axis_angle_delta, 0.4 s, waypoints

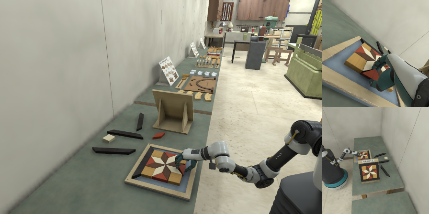R 534 -360 38, 31 -18 -93, 81 -46 36, 30, tips 15 24 124, 24 69 125, 6 69 125, -10 43 56, -22 42 51. Base. Camera 812 349 745, -20 -88 -43, -98 21 1

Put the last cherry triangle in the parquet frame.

position: 0.0 0.0 0.0; gripper: 3.7; thumb: 0.0 -0.3 0.0; index: 0.0 0.4 0.0; middle: 0.0 0.4 0.0; ring: 0.0 0.0 0.0; little: 0.1 0.0 0.0
base: 0.0 0.0 0.0
